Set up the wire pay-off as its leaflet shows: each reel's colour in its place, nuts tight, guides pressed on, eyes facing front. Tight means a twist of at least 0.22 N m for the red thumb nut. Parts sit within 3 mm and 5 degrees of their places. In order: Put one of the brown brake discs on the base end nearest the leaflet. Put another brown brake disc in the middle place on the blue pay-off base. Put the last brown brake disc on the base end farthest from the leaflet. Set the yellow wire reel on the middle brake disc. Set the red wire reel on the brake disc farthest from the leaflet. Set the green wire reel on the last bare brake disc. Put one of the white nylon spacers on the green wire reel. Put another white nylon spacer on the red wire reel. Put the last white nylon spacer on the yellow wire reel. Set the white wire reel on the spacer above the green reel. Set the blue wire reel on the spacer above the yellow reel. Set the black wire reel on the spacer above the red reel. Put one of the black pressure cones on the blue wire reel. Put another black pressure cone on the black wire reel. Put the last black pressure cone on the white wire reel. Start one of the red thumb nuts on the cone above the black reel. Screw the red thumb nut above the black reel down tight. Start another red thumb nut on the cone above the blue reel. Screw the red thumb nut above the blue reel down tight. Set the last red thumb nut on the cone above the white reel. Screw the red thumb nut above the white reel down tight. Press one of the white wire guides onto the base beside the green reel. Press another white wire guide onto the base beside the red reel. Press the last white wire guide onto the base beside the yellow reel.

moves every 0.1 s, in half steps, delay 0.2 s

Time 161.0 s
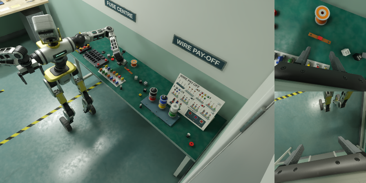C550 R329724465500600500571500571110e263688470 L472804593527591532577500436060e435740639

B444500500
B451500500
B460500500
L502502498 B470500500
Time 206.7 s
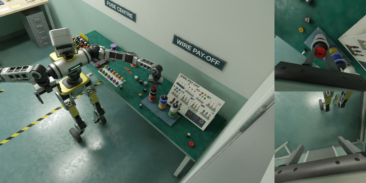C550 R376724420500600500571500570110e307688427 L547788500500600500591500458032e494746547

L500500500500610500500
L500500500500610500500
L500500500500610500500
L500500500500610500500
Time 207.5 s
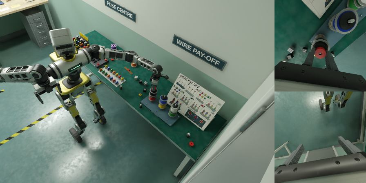C550 R376724420500600500571500570110e307688427 L547788500500600500454500411032e494744549

L500500500498610500500
L500500500498610500500
L500500500500610500500
L500500500500610500500
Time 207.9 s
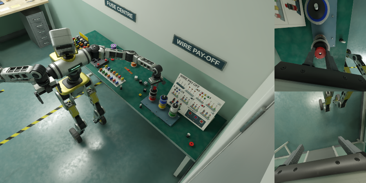C550 R376724420500600500571500570110e307688427 L547788500500600500404500472032e495743549

L500500500500610500500
L500500500500608500500
L498500500500608500500
L498500500500610500500
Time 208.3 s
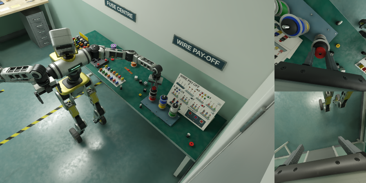C550 R376724420500600500571500570110e307688427 L547788500500600500419500559032e495742550

L498500500500610500500
L498500500500610500500
L498500500500610500500
L498500500500610500500
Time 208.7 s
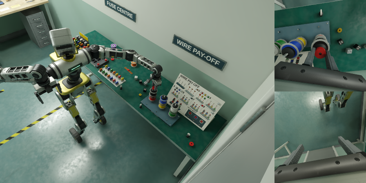C550 R376724420500600500571500570110e307688427 L547788500500600500477500597032e495741550

L498500500500604500500
L498500500500576500500
L498500500500544500513
L498498500500520500500
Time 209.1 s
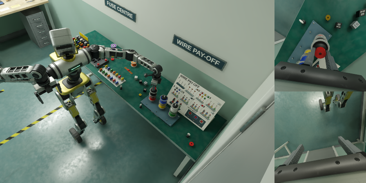C550 R376724420500600500571500570110e307688427 L547788500500600500546500589032e495741550

L500498500
hold
hold
hold
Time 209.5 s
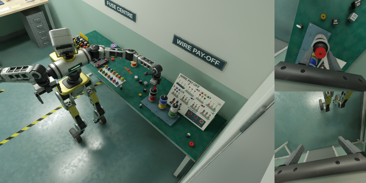C550 R376724420500600500571500570110e307688427 L547788500500600500553500585045e495740550

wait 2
L500500500500454500500
L500500500500408500500
L500500500500388500500
L500500500500388500500
L500500500500388500500
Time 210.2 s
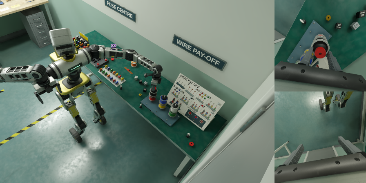C550 R376724420500600500571500570110e307688427 L547788500500600500513500599045e495741550

L500500500500388500500
L500500500500388500500e500508496
L500500500500388500500
L498502500500388500500
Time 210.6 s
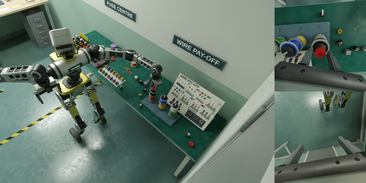C550 R376724420500600500571500570110e307688427 L547788500500600500436500577045e495742549

L500500500500388500500
L500500500500388500500
L500500500500388500500
L500500500500388500500
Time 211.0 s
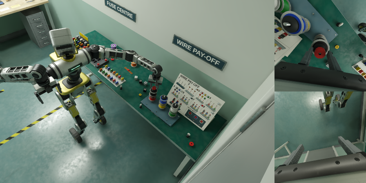C550 R376724420500600500571500570110e307688427 L547788500500600500400500504045e495743549

L500500500500388500500
L500500500500388500500
L500500500500388500500
L500500500500388500500
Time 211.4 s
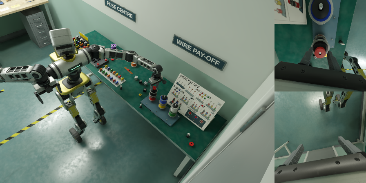C550 R376724420500600500571500570110e307688427 L547788500500600500429500429045e494744549

L500500500500388500500
L500500500500388500500
L498500500500388500500
L498502500502388500500e498510494
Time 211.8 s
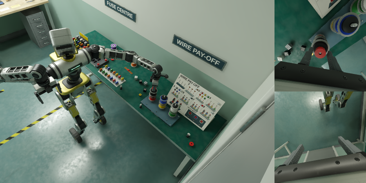C550 R376724420500600500571500570110e307688427 L547788500500600500504500400045e494745549

L500502500500388500500
L500500498500388500500
L500500500500388500500
L500500500500388500500
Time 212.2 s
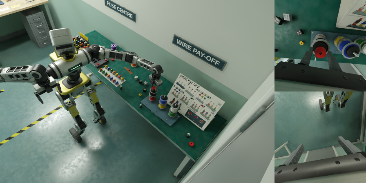C550 R376724420500600500571500570110e307687427 L546788500500600500576500435045e494746548

L500500500500388500500
L500500500500388500500
L500502500500394500500
L500500500500432500500
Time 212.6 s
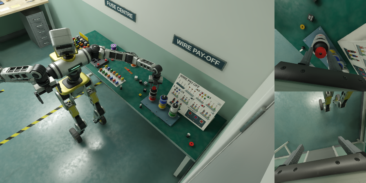C550 R376724420500600500571500570110e307687427 L546788500500600500599500513045e494748547

hold
hold
L500500500500500500460
L500500500500500500460
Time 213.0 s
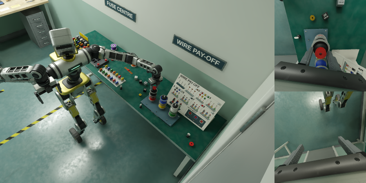C550 R376724420500600500571500570110e307687427 L546788500500600500586500551045e494748547

L500500500500500500462
hold
L498500498500508502500
L498500498500546502500
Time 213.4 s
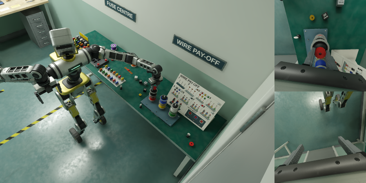C550 R376724420500600500571500570110e307687427 L547788500501600500586499551032e494748547

L498500498500586502500
L498500498500606502500
L498500498500610502500
L498500498500612502500
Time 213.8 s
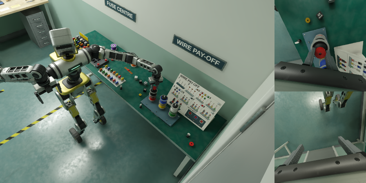C550 R376724420500600500571500570110e307687427 L547788500500600500599499512032e494747547

L498500498500612502500
L498500498500612502500
L498500498500612502500
L498500498500610502500
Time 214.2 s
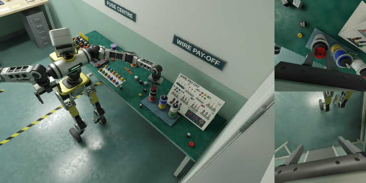C550 R376724420500600500571500570110e307687427 L547788500501600500577500436032e494746548

L498500498500610500500
L498500498500610500500
L498500498502610500500
L498500498502610500500
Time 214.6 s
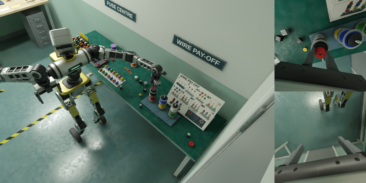C550 R376724420500600500571500570110e307687427 L547788500500600500507500400032e494745549

L498500500500610500500
L498500500500610500500
L498500500500610500500
L498500498500610500500
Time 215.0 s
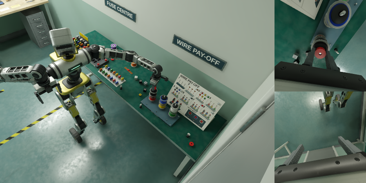C550 R376724420500600500571500570110e307687427 L547788500500600500425500433032e494743549

L498500498500610500500
L498500500500610500500
L498500500500610500500
L498500500500610500500
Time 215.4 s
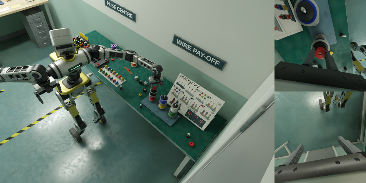C550 R376724420500600500571500570110e307687427 L547788500500600500400500498032e495742549

L498500498500610500500
L498500498500610500500
L498500498500612500500
L498500500500612500500
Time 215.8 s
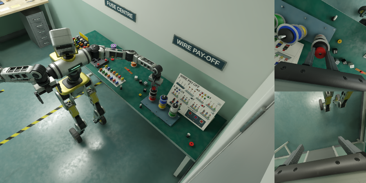C550 R376724420500600500571500570110e307687427 L547788500500600500429500570032e495742549

L498500500500610500500
L498500498500610500500
L498500498500604500500
L498500498500576500500
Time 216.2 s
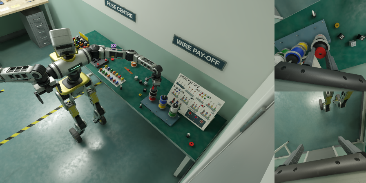C550 R376724420500600500571500570110e307687427 L547788500500600500513500599032e495741549

L498500498500544500513
L498498498500520500500
hold
hold
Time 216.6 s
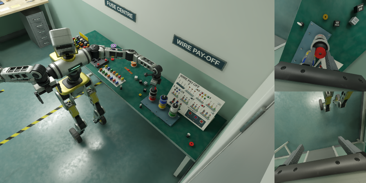C550 R376724420500600500571500570110e307687427 L547788500500600500548500587044e495740550

hold
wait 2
L500500500498458500500
L500500500498416500500
L500500502498398500500
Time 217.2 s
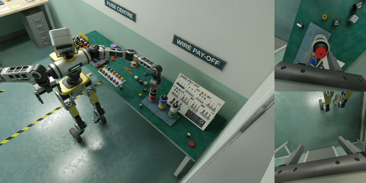C550 R376724420500600500571500570110e307687427 L546788500500600500546500589045e495741550

L500500500500396502500
L500500500500396502500
L500500500500398500500e500510498
L500500502500398500500
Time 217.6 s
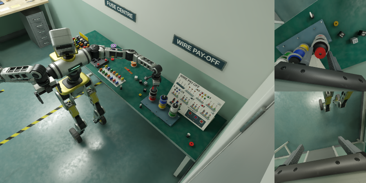C550 R376724420500600500571500570110e307687427 L546788500500600499474500597045e495741550

L500502500500396500500
L500500500500396500500
L500500500500396502500
L500500500500396502500
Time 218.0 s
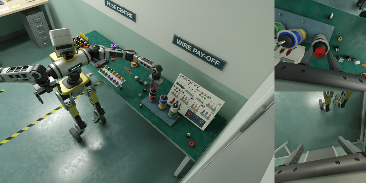C550 R376724420500600500571500570110e307688427 L547788500500600499414500552045e495743550

L500502500500398500500
L500502500500398500500
L500500500500396500500
L500500500500396500500
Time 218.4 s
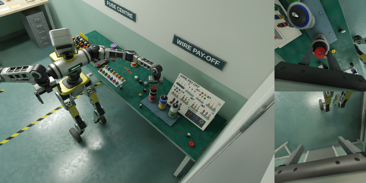C550 R376724420500600500571500570110e307688427 L546788500500600499402500478045e494744550

L500500500500396502500
L500500500500396502500
L500500500500396500500
L500500500502398500500
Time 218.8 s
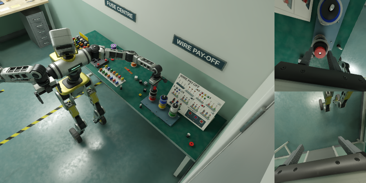C550 R376724420500600500571500570110e307688427 L546788500500600499453499412045e494744549

L500500502500398502500
L500500500500396502500
L500502502500402500500
L500500500500440500500
